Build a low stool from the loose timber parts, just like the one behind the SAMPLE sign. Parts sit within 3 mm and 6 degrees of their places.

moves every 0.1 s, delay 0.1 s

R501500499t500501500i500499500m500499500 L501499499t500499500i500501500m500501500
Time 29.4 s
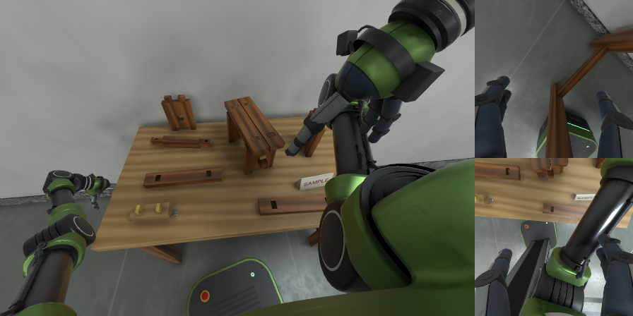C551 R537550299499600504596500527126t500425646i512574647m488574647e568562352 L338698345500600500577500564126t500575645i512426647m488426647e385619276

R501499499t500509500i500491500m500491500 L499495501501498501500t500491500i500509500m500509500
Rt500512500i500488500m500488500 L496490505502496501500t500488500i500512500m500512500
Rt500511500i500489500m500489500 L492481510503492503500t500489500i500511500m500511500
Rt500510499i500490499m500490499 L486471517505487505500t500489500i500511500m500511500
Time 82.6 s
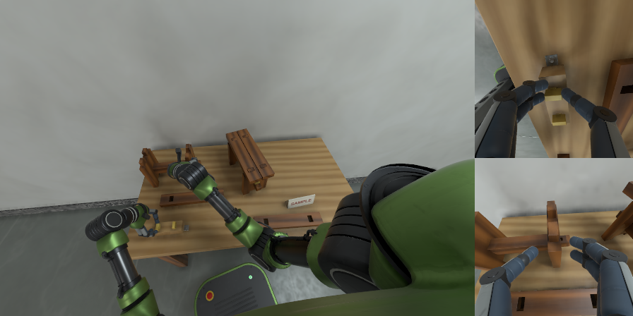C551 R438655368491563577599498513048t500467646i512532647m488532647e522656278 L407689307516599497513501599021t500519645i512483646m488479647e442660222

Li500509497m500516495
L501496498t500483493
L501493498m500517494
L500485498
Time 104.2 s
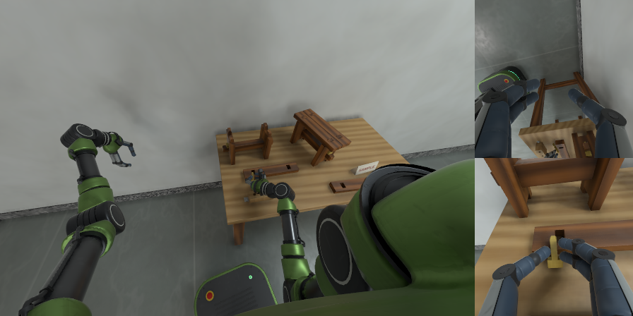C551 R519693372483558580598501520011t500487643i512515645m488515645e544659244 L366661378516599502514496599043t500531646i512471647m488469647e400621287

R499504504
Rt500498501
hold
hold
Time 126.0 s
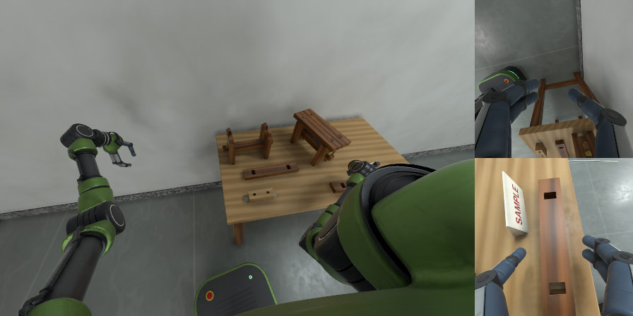C551 R655686364557582508513500401086t500448646i512551647m488551646e566655281 L366661378516599502514496599043t500531646i512471647m488469647e400621287

R513518502t500505500i500496500m500495500
R518526503t500504500i500496500m500496500
R520529503i500499500m500498500
R519528502t500509500i500494500m500493500
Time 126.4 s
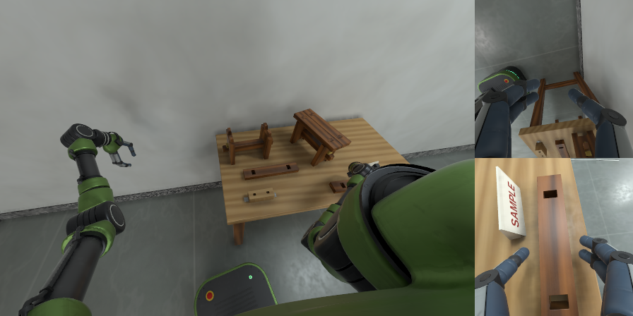C551 R659692365557582508514500401076t500453645i512547647m488545646e568654283 L366661378516599502514496599043t500531646i512471647m488469647e400621287

R515521500t500502500i500499500m500498500
R510514500t500508500i500494500m500494500
Rt500497500i500500499m500502500
hold
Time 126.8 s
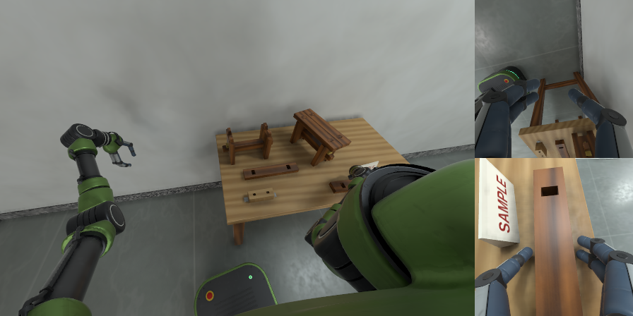C551 R663699366557582508513500401065t500460646i512543647m488541646e571653285 L366661378516599502514496599043t500531646i512471647m488469647e400621287

Ri500502500
hold
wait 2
R500499499t500508500i500491500m500491500
R500500499t500512500i500488500m500488500
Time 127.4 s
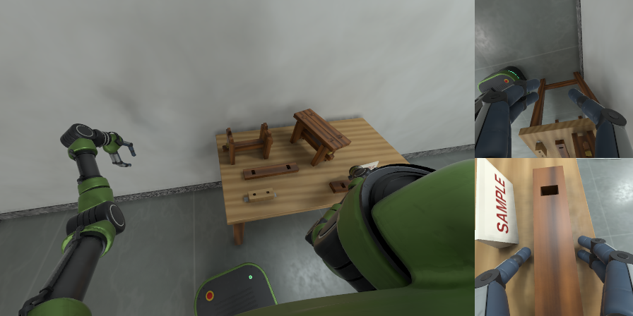C551 R664699366557582508513500401071t500456646i512544647m488544646e571653285 L366661378516599502514496599043t500531646i512471647m488469647e400621287

Rt500512500i500488500m500488500
Rt500503500i500498500m500498500
Rt500511497i500492498m500491498
Rt500522493i500484496m500483496
R500498499t500527491i500480495m500479495
R500495499t500525493i500480496
R499488499t500527492i500478495m500477495
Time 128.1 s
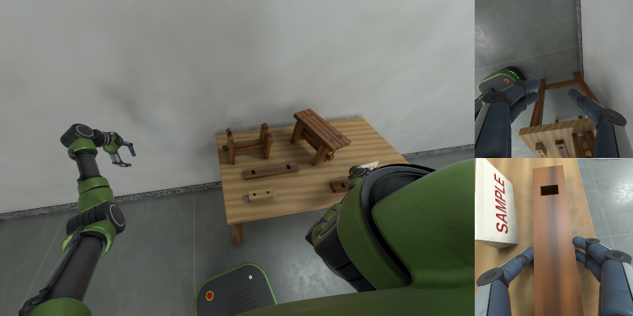C551 R664700366557582508513500401053t500465645i512535646m488535646e571653285 L366661378516599502514496599043t500531646i512471647m488469647e400621287

R498478500
R495463502
R490449505501499499500
R484436508
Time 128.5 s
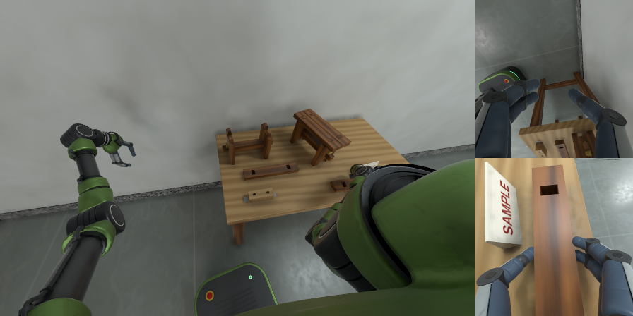C551 R663693366557582508514500401053t500466645i512535646m488535646e571653285 L366661378515599502514496599043t500531646i512471647m488469647e400621287

R478428511
R473424514500499500500
R469423517
R464425520
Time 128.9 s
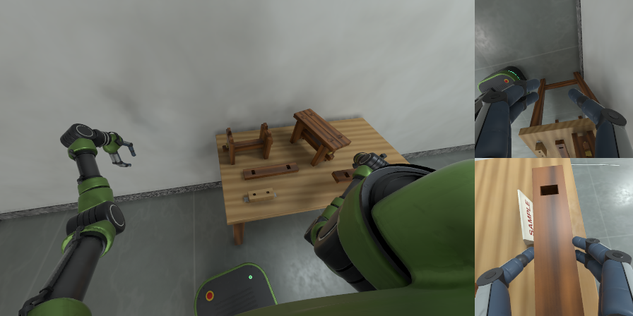C551 R658674369557581509515501401053t500466645i512535646m488535646e570652287 L366661378516599502514496599043t500531646i512471647m488469647e400621287

R460427522500499500500
R456430525500499500500
R451434527
R446440530500499500500
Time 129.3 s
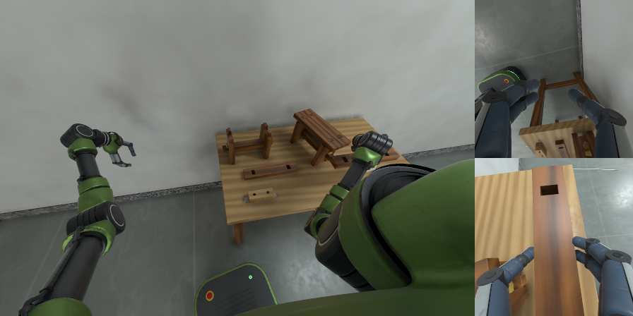C551 R646652377557581510516500401053t500466645i512535646m488535646e571649294 L366661378515599502514496599043t500531646i512471647m488469647e400621287

R442445532500499500500
R438453535
R435460537500499500500
R432469538500498500500
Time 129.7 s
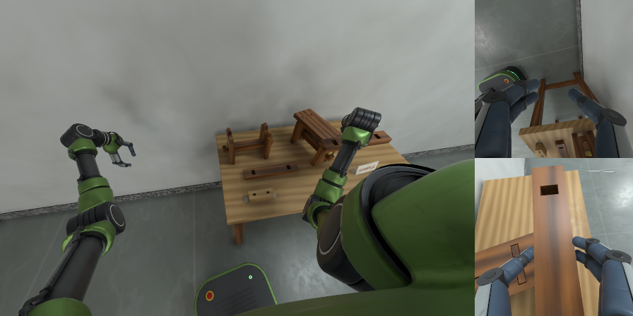C551 R629635387557581510517500401053t500466645i512535646m488535646e569645305 L366661378515599502514496599043t500531646i512471647m488469647e400621287

R430478539
R429488540
R429498541501499501500
R429508540501498501500
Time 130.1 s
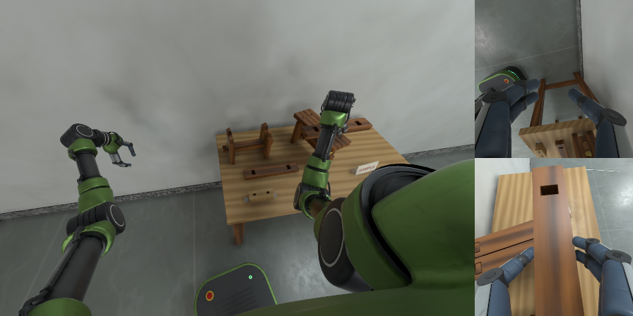C551 R608627400557581511519500402053t500466645i512535646m488535646e561640315 L366661377515599502514496599043t500531646i512471647m488469647e400621286

R432518538
R439523534
R448525529
R460522521
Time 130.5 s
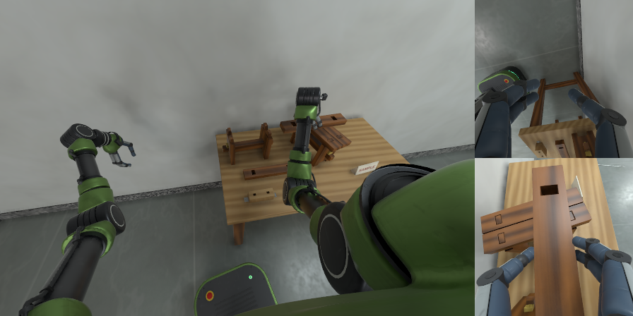C551 R585633414556582512520500402053t500466645i512535646m488535646e550638320 L366661377516599502514496599043t500531646i512471647m488469647e400621286

R472518514500499500500
R484511507
hold
R497500500501499500500
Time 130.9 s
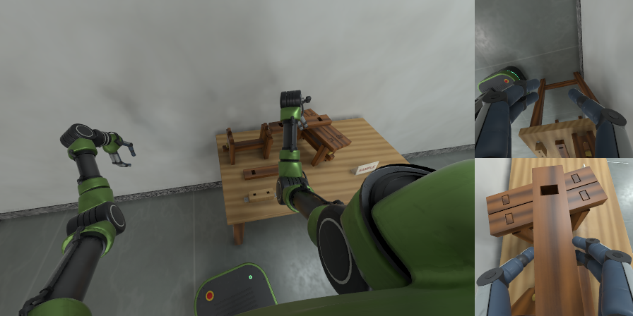C551 R576638418556582512520500402053t500466645i512535646m488535646e547638320 L366661377516599502514496599043t500531646i512471647m488469647e401622286

hold
hold
hold
R500498499
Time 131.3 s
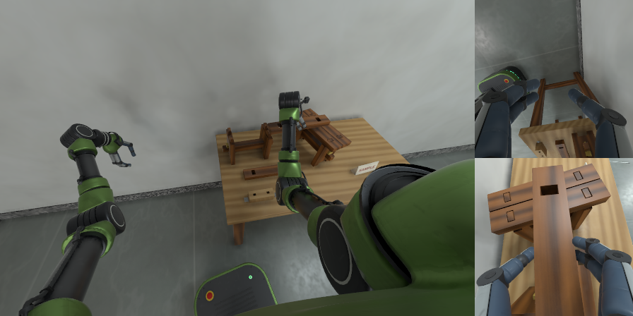C551 R575639419556582513521501402053t500466645i512535646m488535646e546638320 L366661377516599502514496599043t500531646i512471647m488469647e400622286

hold
B503506500
B509516500
B516527500
B521537500
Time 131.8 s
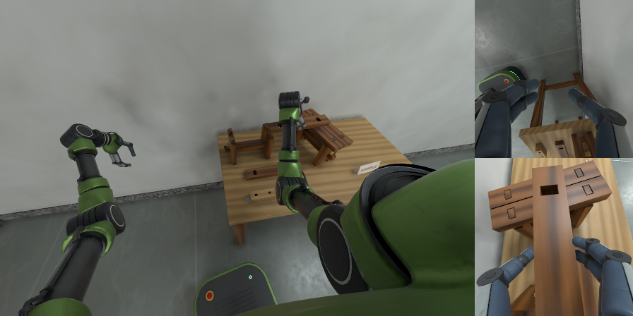C551 R574639419556582513521501402053t500466645i512535646m488535646e544638321 L365660378515599502514496599043t500531646i512471647m488469647e398621287

B526546500
B529551500
B531554500
B531556500
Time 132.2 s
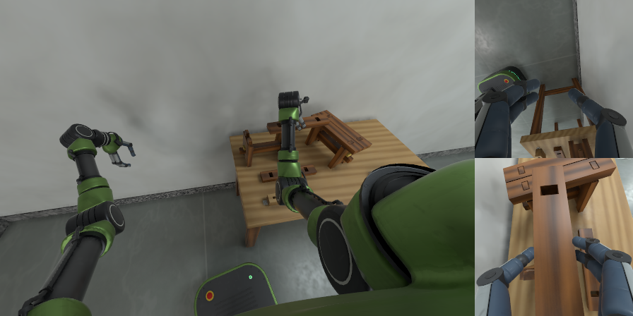C551 R575639419556582513521501402053t500466645i512535646m488535646e550638320 L366661377516599502514496599043t500531646i512471647m488469647e404621286

B530555500
B528550501
B525544501
B521536500
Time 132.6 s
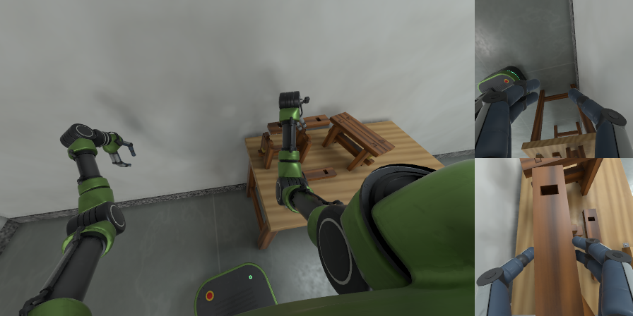C551 R576639419556582513521501402053t500466645i512535646m488535646e550638320 L367661377516599502514496599043t500531646i512471647m488469647e404622286

B515526500
B509515500
hold
hold
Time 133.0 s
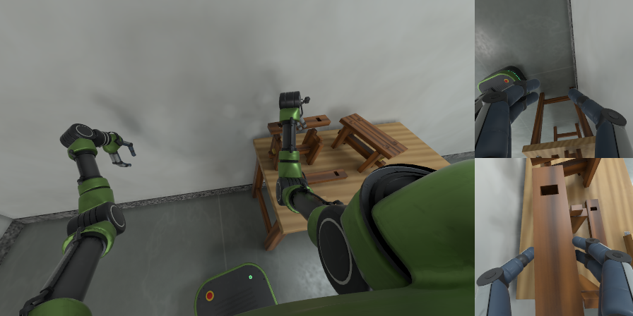C551 R577639419556582513521501402053t500466645i512535646m488535646e548638320 L367661377516599502514496599043t500531646i512471647m488469647e402622286

hold
hold
hold
hold
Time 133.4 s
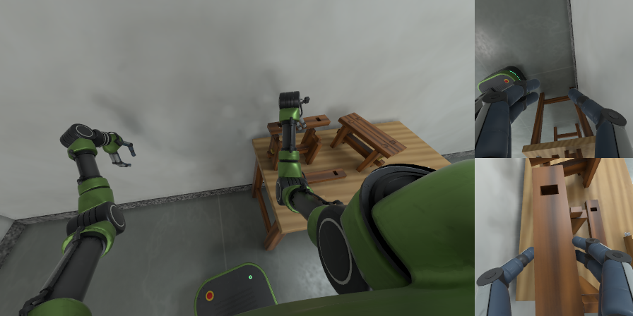C551 R575639419556582513521501402053t500466645i512535646m488535646e546638320 L366661377515599502514496599043t500531646i512471647m488469647e400622286

hold
hold
hold
hold
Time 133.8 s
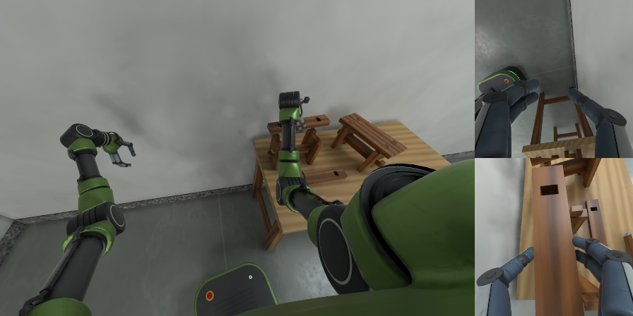C551 R576639419556582513521501402053t500466645i512535646m488535646e546638320 L366661377516599502514496599043t500531646i512471647m488469647e401621286

hold
hold
hold
R500499498
R500501498
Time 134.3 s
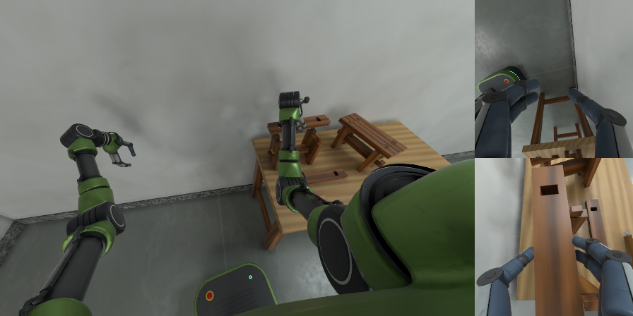C551 R576639419556582513521501402053t500466645i512535646m488535646e546638320 L366661377516599502514496599043t500531646i512471647m488469647e401621286

R500504499
R500507499t500526493i500477495m500476494
R500510499499501500500
R500512499
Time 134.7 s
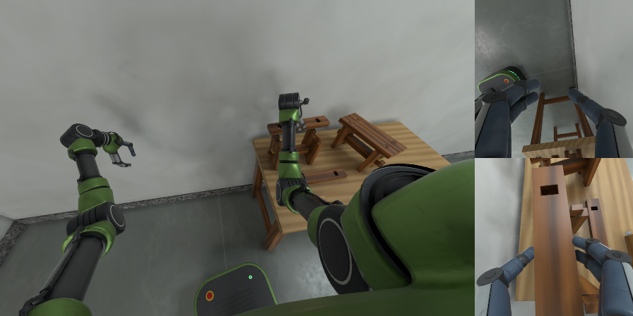C551 R576641419556582512521500402053t500466645i512535646m488535646e546638320 L366661377516599502514496599043t500531646i512471647m488469647e400621286

R500512499
R500510499
R500507499
R500505499
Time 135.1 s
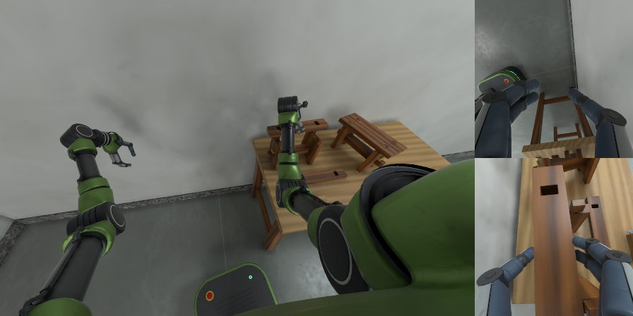C551 R576645419556582511520500402053t500466645i512535646m488535646e546639319 L366661377516599502514496599043t500531646i512471647m488469647e400621286

hold
hold
hold
hold
hold
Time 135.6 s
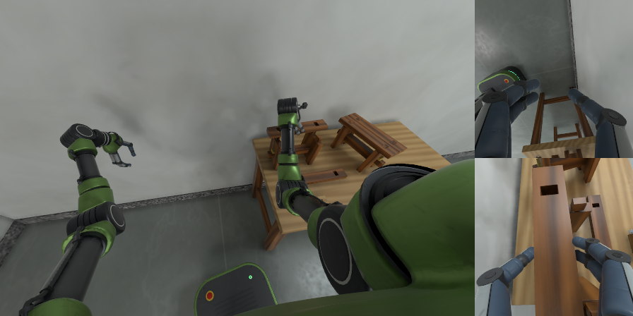C551 R576647419556582511520500402053t500466645i512535646m488535646e546640318 L366661377516599502514496599043t500531646i512471647m488469647e400621286

R500499499
R500500499499500500500
R500502499
R500504498
R500505498
R500505498
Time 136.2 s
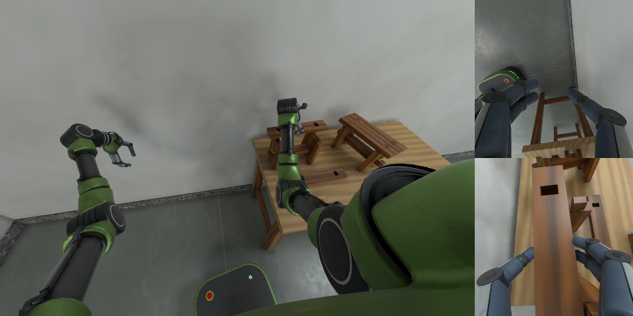C551 R576648419556582510520499402053t500466645i512535646m488535646e546640318 L366661377516599502514496599043t500531646i512471647m488469647e400621286

R500505499
R499505499
R499505499
R499506499
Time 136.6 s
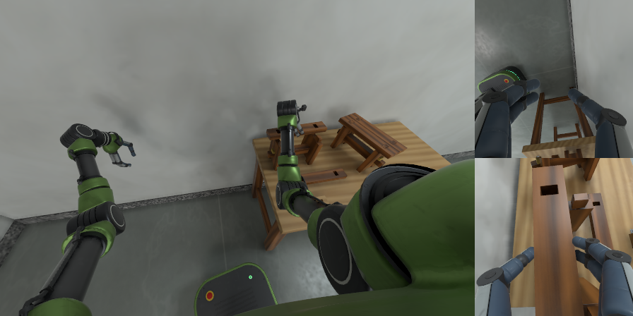C551 R576650419556582510520499402053t500466645i512535646m488535646e546640317 L366661377516599502514496599043t500531646i512471647m488469647e400621286

R500506498
R500506498
R500505498
R500505499
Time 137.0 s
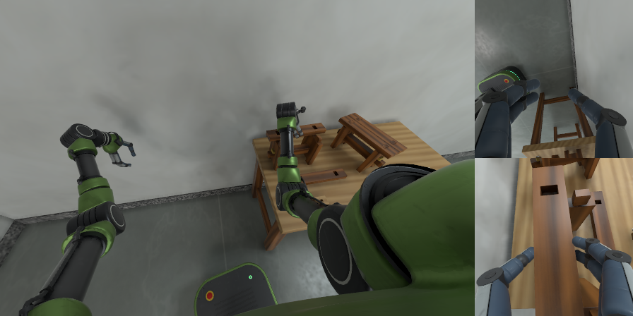C551 R576653419556582510520499402053t500466645i512535646m488535646e546641316 L366661377516599502514496599043t500531646i512471647m488469647e400621286

R500505499
R499505499
R499504498
R499503498
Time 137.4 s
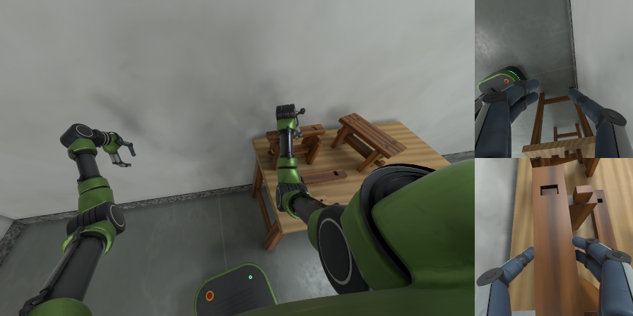C551 R576655419556582510520499402053t500466645i512535646m488535646e546641316 L366661377516599502514496599043t500531646i512471647m488469647e400621286

hold
R500500499
hold
hold
R500500499t500520496i500483497m500482496
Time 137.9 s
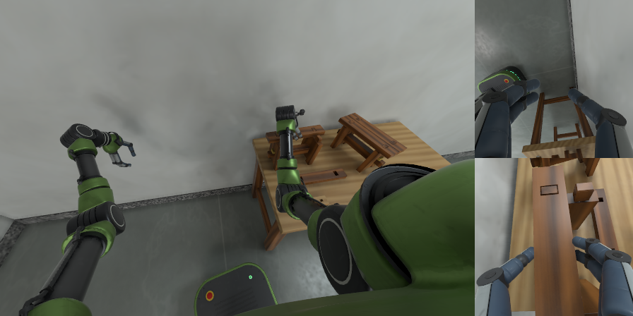C551 R576656420556582511520499402053t500466645i512535646m488535646e546642316 L366661377516599502514496599043t500531646i512471647m488469647e401622286

Rt500507499i500494499m500494499
Rt500499500i500501500m500501500
R499499499t500498500i500502500m500502500
R498498499t500497500i500503500m500503500
R497495498t500496500i500504500m500504500
R493488497t500487500i500512500m500512500
R489482496t500486500i500512500m500512500
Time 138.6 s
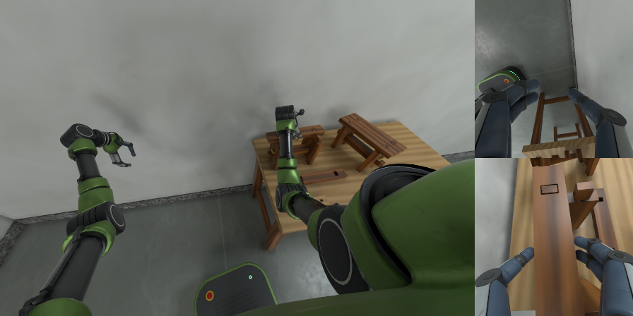C551 R575656419556582510520499402060t500462645i512539646m488539646e546642316 L366661377516599502514496599043t500531646i512471647m488469647e400621286

R486475493
R486471488t500495500
R493472479500501500500i500502500m500502500
R504477469
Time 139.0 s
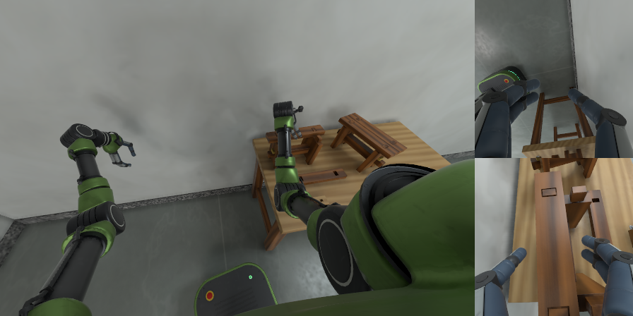C551 R572649418556582511520499402085t500448645i512550646m488550646e545641316 L366661377516599502514496599043t500531646i512471647m488469647e401621286

R520490457
R534503447500501500500
R542518442
R545529441
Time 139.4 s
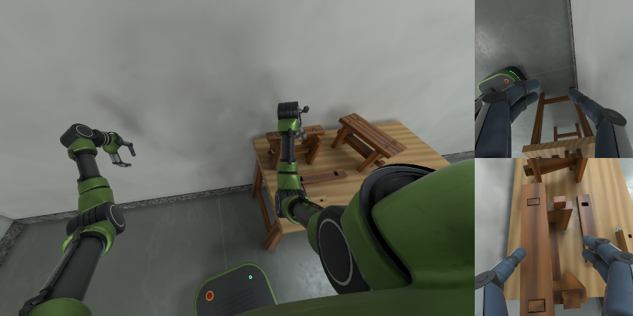C551 R575645406556582511520499402086t500448645i512551646m488551646e546645310 L366661377516599502514496599043t500531646i512471647m488469647e401621286

R543541445500501500500
R540551449
R535560454
R531565460500501499500
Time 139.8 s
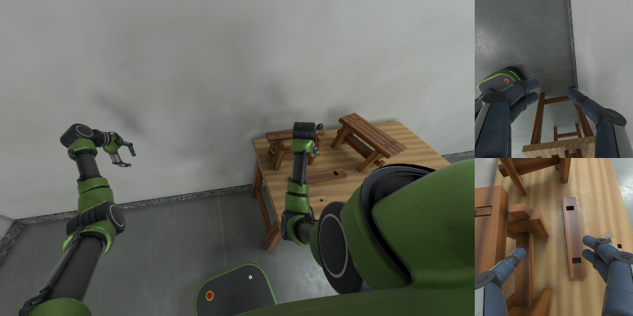C551 R589656389556582511519500402086t500448645i512551646m488551646e550654292 L366661378516599502514496599043t500531646i512471647m488469647e400621287

R525564467
R520559474
R513548481501501500500
R509535487
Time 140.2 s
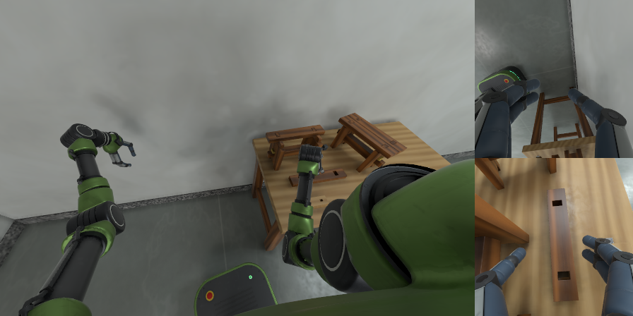C551 R598676378557582510518499402086t500448645i512551646m488551646e549658276 L366661378516599502514496599043t500531646i512471647m488469647e400621287

R505521492
hold
hold
R500500499
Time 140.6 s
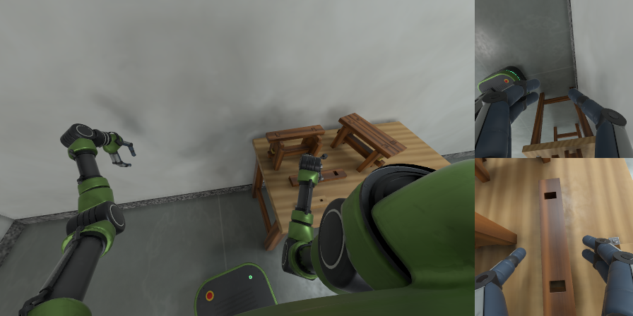C551 R600685375557582510517500402086t500448645i512551646m488551646e548659271 L366661378516599502514496599043t500531646i512471647m488469647e400621287

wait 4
R501499500
hold
hold
hold
R504504500t500506500i500496500m500495500
R507510501i500495500
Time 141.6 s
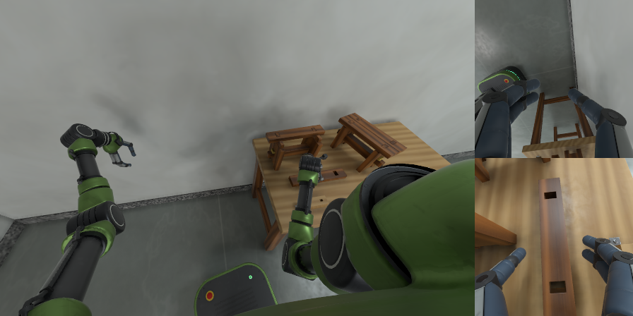C551 R600686375557582510517500402086t500448645i512551646m488551646e548659271 L366661378516599502514496599043t500531646i512471647m488469647e400621287

R514519502t500506500i500495500m500495500
R519527503t500502500i500499500m500499500
R522530503t500506500i500496500m500495500
R520529502t500501500i500497500m500498500
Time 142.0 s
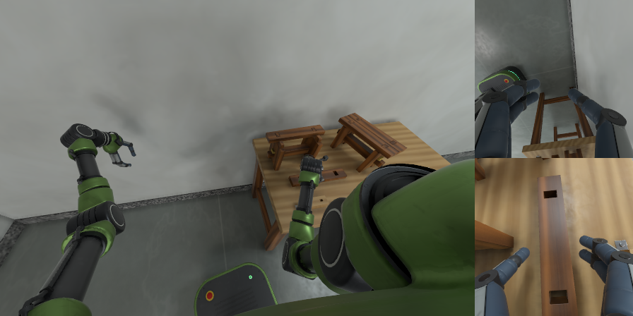C551 R604690376557582510517500402076t500454645i512547646m488546646e549659272 L366661378516599502514496599043t500531646i512471647m488469647e400621287

R516522501t500504500i500496500m500496500
R510514501t500498500i500499500m500500501
R506507500m500500501
Rm500501500
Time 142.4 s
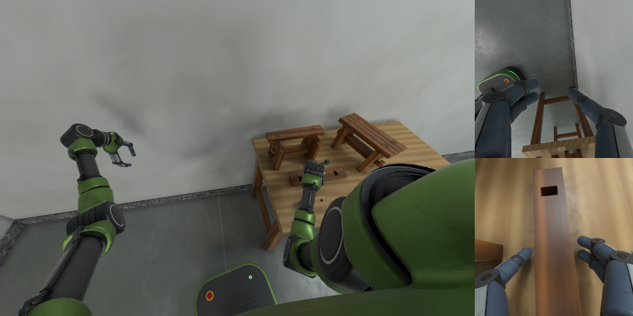C551 R609698377556582510517500402069t500457645i512544646m488543647e550659273 L366661378516599502514496599043t500531646i512471647m488469647e400621287

hold
hold
Rt500505501i500496500m500496500
R501500500t500513500i500488500m500488500
Ri500488500m500488500
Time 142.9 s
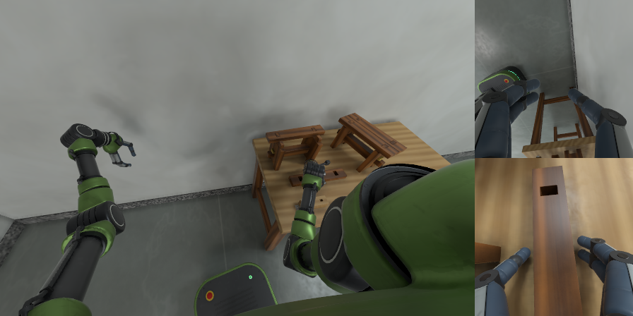C551 R610699377557582510517500402068t500457645i512542646m488542647e550659273 L366661378516599502514496599043t500531646i512471647m488469647e400621287

Rt500502500i500498500m500498500
R500500499t500507499i500495499m500496499
Rt500517496i500487498m500488498
R500498499t500527492i500479496m500479496
R500495499
R500486499t500528492i500477495m500477495
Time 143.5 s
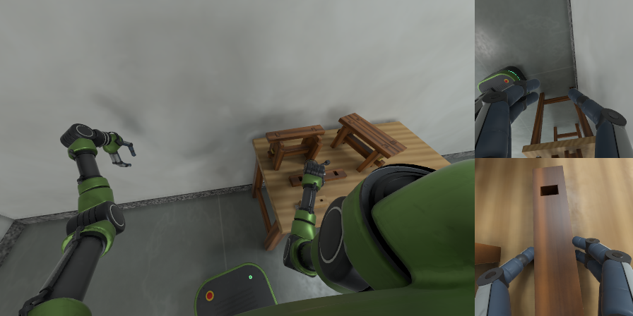C551 R610700377556582510517500402053t500465645i512536646m488536646e550659274 L366661378516599502514496599043t500531646i512471647m488469647e400621287

R499474500t500527492
R497457502
R494442504500499500500
R490429508
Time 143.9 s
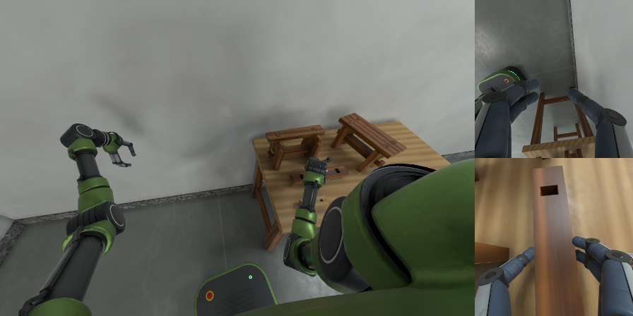C551 R609691378556582510518500402053t500466645i512536646m488536647e550659274 L366661378516599502514496599043t500531646i512471647m488469647e400621287

R487421510
R482417514
R478418517500499500500
R472421523
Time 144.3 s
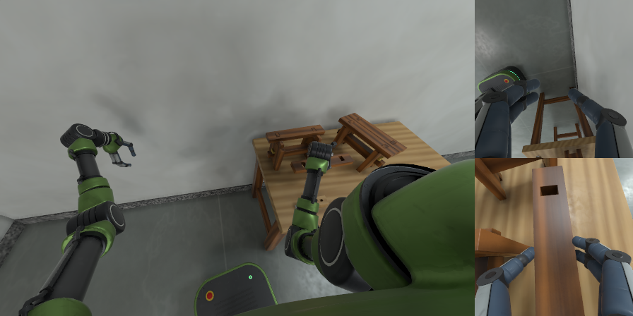C551 R605668382556582511519500402053t500466645i512536646m488536647e552657281 L366661378516599502514496599043t500531646i512471647m488469647e400621287

R466428528
R459442535
R454458539499499500500
R453478539
